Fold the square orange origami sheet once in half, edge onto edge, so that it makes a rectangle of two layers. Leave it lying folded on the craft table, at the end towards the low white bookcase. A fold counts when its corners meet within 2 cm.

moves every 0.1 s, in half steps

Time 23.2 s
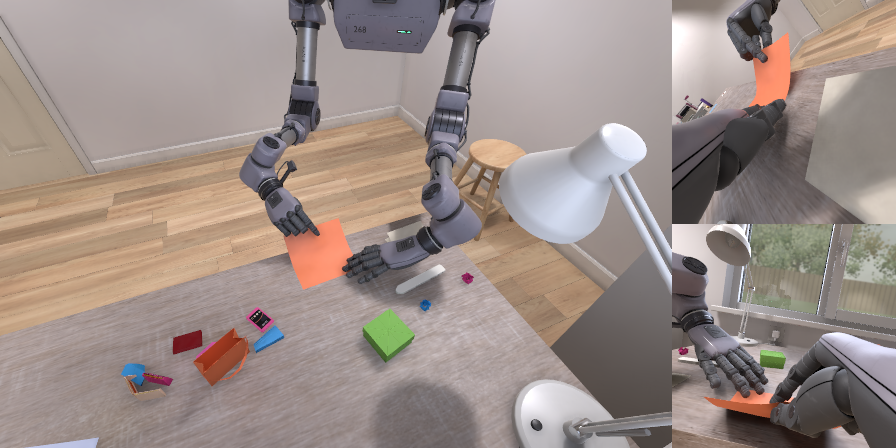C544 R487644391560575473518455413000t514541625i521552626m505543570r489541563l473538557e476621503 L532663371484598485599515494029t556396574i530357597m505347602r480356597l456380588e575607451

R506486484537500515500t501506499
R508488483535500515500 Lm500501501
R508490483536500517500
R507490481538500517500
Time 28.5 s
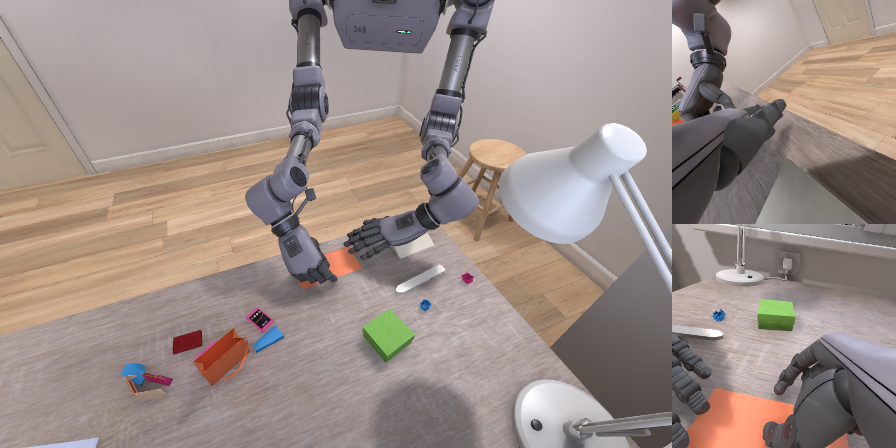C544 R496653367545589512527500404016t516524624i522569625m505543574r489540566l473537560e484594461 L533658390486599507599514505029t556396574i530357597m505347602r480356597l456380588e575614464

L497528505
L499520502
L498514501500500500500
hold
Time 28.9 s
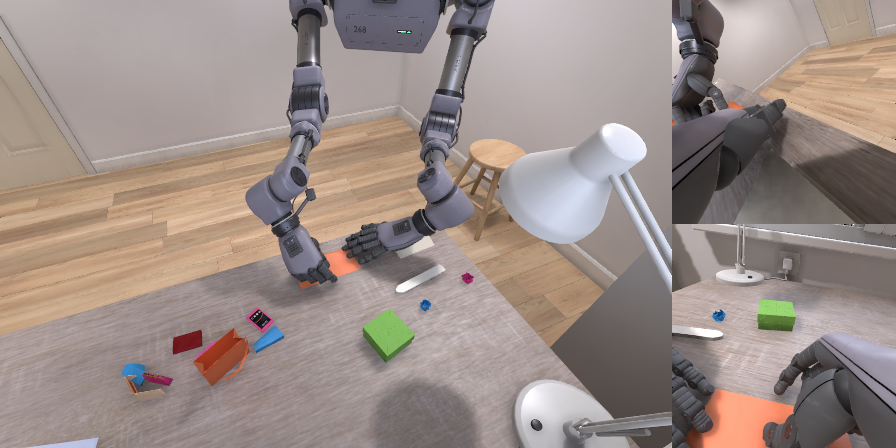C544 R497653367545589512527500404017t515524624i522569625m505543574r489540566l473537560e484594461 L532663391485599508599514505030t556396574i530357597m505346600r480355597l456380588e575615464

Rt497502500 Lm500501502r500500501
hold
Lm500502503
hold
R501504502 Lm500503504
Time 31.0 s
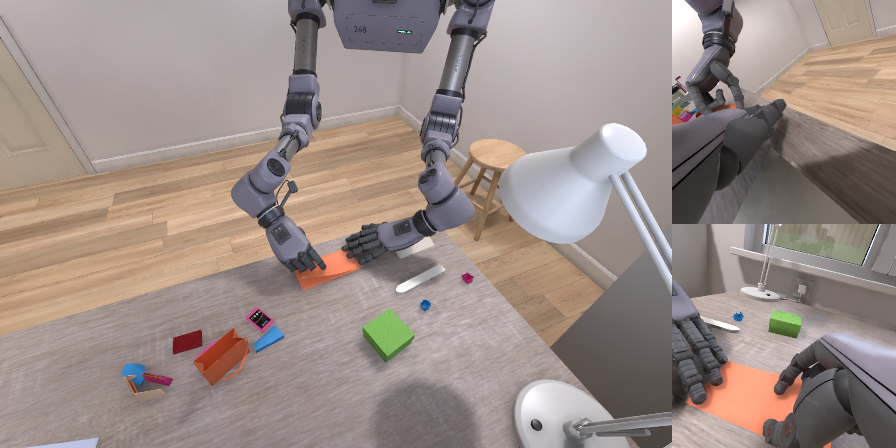C544 R488652373543590502541483410014t517527624i522569625m505543574r489540566l473537560e478602469 L532663391485599507599515505030t556396574i530357597m505346601r480356597l456380588e576615464

R452504484494502510500t495495501
R452504484495502512500
R456506485496502509500
R463506487498502507500t495495500
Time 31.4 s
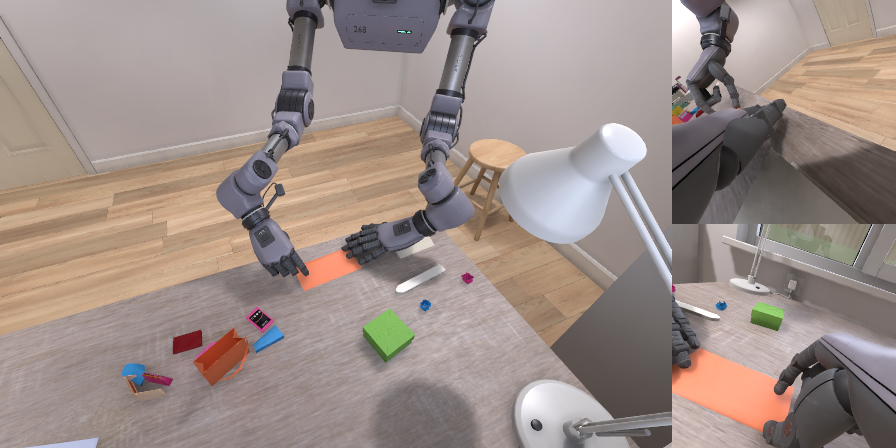C544 R478651369537593499541482411015t516526625i522569625m505543574r489540566l473537560e473598466 L532663391485599507599515505029t556396574i530357597m505346601r480356597l456380588e576615464

R476506496t495495500 Lm500506506
R490506501
R499508502499500502500t496495500
hold
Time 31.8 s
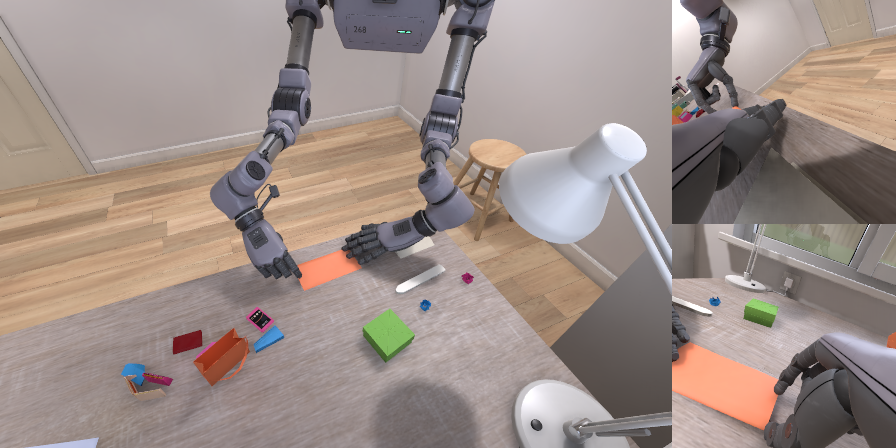C544 R475651368535594498541482411016t514525624i522569625m505543574r489540566l473537560e472597465 L532663391484598507599515505029t556396574i530357597m505347601r480356597l456380588e576615464

Lm500505507
R499506504t497495501 L502502501
R499494502 L502492501m500506507
R495480504t498492501i500503500 L501476504m500504504
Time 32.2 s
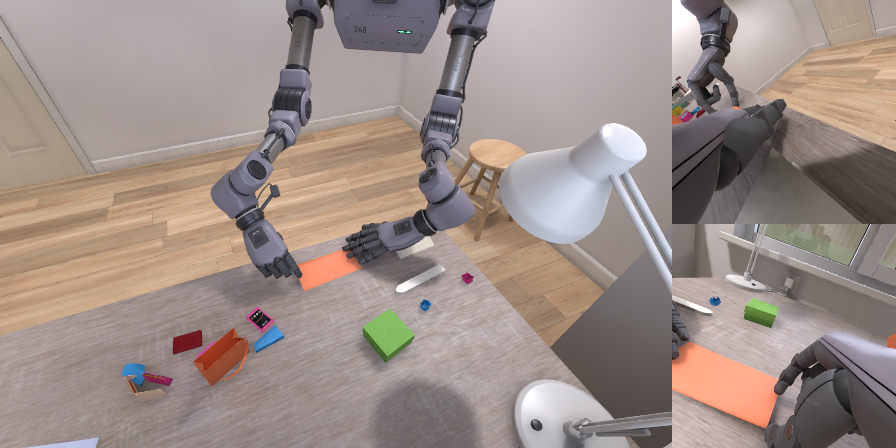C544 R475651368535594498541482411019t512522625i522569625m505543574r489540566l473537560e472597465 L533662391485599508599515505029t556396574i530357597m505348604r480356597l456380588e576615464

R490454509t500495500 L504452507
R482434519t503501499i500501500 L509430510m500499498
R475428532t503500499i500503500 L520426519m500497496
R467430540t502501500 L527428530m500497496
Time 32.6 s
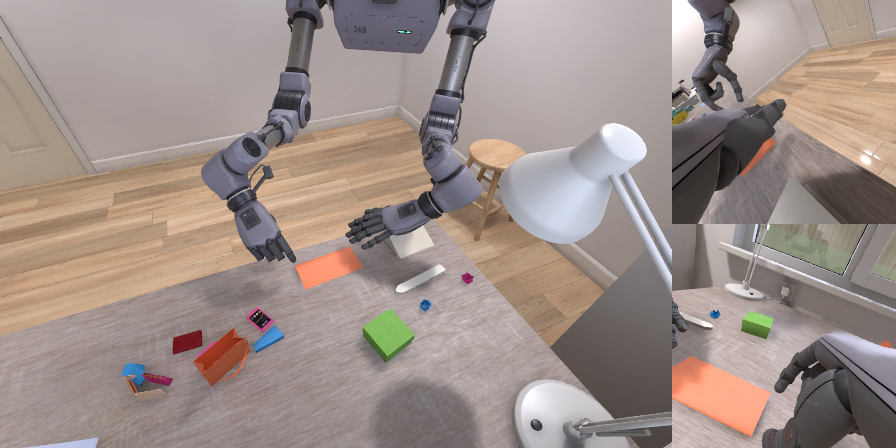C544 R472638372535594497541482411023t514519624i523572625m505543574r489540566l473537560e471602469 L535649393486599507599514505028t556396574i530357597m505349605r480356597l456380588e576616466

R468442544502500499500t501497500i501506500 L530442535m500497497
R474456540t500496500i500505500 L527458530
R484474523t500496500 L517480518
L505494505
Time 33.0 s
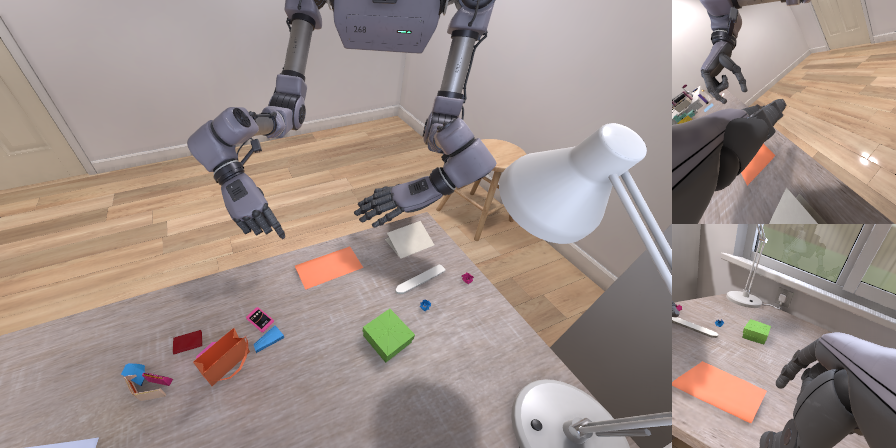C544 R466629380535594498541483410030t515515624i523578625m505543574r489540566l473537560e467605475 L540639400486599507599514505029t556396574i530357597m505346602r480356597l456379588e580618470

Ri500501500
hold
hold
hold
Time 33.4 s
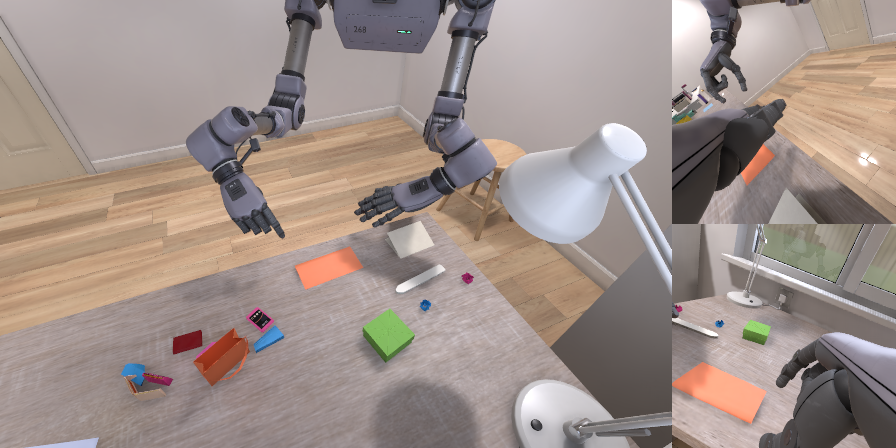C544 R466628379535594498541483410031t515514624i523578625m505543574r489540566l473537560e466605474 L540639399486599508599514505029t556396574i530357597m505346602r480356597l456379588e580618470

hold
hold
hold
hold
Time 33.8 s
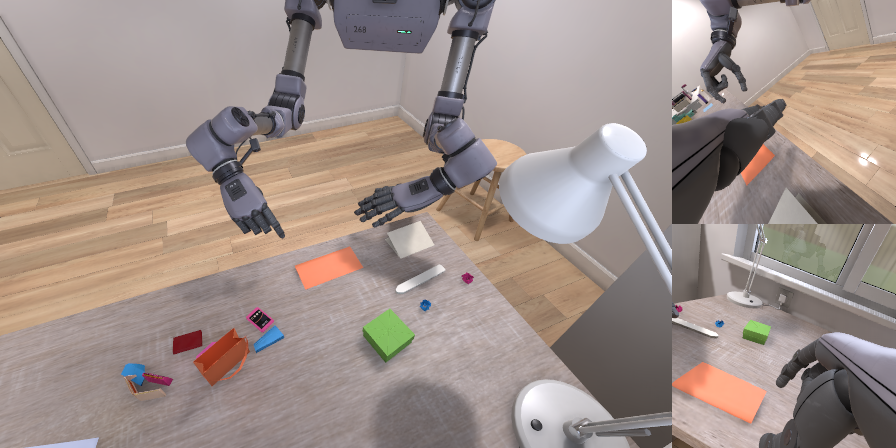C544 R466628379535594498541483410031t515514624i523578625m505543574r489540566l473537560e466605474 L540639399486599508599514505029t556396574i530357597m505346602r480356597l456379588e580618470

hold
hold
hold
hold
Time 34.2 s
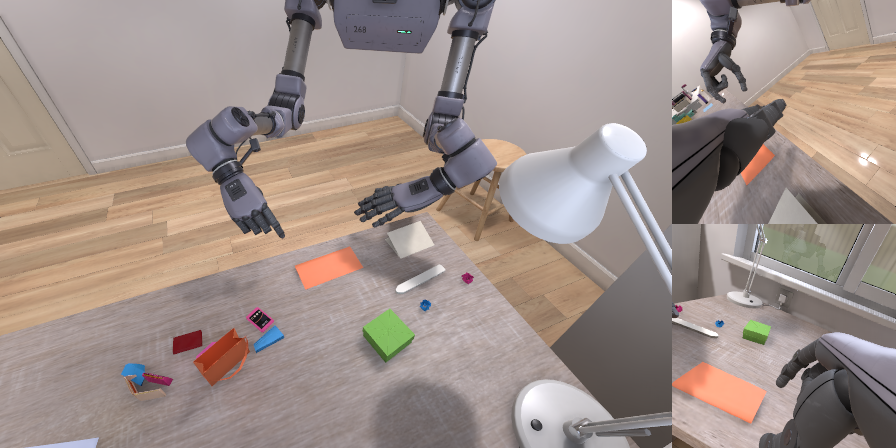C544 R466628379535594498541483410031t515514624i523578625m505543574r489540566l473537560e466605474 L540639399486599508599514505029t556396574i530357597m505346602r480356597l456379588e580618470

done
